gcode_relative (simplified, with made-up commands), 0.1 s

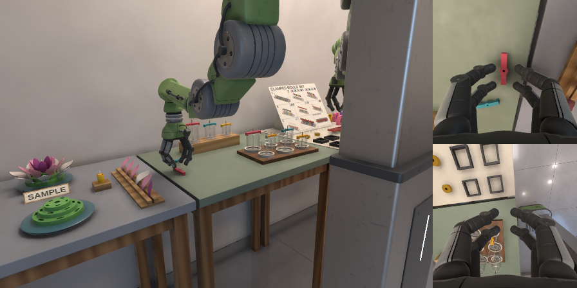R 335 -544 985, 0 0 -100, -99 11 0, 19, tips 18 -18 146, 18 18 146, -18 18 146, -18 -17 146. L 525 150 843, 0 0 -100, -4 100 0, 31, tips 18 23 146, 18 -23 146, -18 -23 146, -18 23 146. Base. Camera -314 540 1149, 80 -54 -26, -56 -82 -4

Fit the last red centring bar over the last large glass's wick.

T1 G91 G1 X0.0 Y0.0 Z0.0 A0.0 B0.0 C0.0 S19.2
T2 G91 G1 X-0.6 Y-0.3 Z-3.8 A0.0 B0.0 C0.0 S28.3
T2 M100 (thumb) 0.0 -2.0 0.1
T2 M100 (index) 0.0 2.6 0.0
T2 M100 (middle) 0.0 2.5 0.0
T2 M100 (ring) 0.0 -2.6 0.0
